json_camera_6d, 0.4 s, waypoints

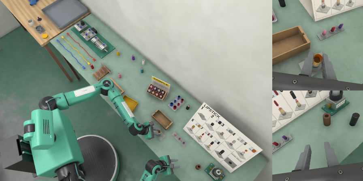R 264 477 1298, 79 12 60, 20 88 -43, 30. L 162 295 1424, 79 21 57, 9 89 -45, 19. Base. Camera 1490, -7 -45 -89
{"right": {"position": [0.264, 0.477, 1.298], "rotation": [0.576, -0.460, -0.676, 0.195, 0.880, -0.433], "gripper": 0.030}, "left": {"position": [0.162, 0.295, 1.424], "rotation": [0.601, -0.406, -0.688, 0.086, 0.889, -0.450], "gripper": 0.019}, "base": [0.000, 0.000, 0.000]}

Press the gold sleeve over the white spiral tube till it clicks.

{"right": {"position": [0.264, 0.477, 1.298], "rotation": [0.575, -0.461, -0.676, 0.195, 0.880, -0.434], "gripper": 0.030}, "left": {"position": [0.165, 0.296, 1.427], "rotation": [0.609, -0.406, -0.682, 0.085, 0.888, -0.452], "gripper": 0.000}, "base": [0.000, 0.000, 0.000]}
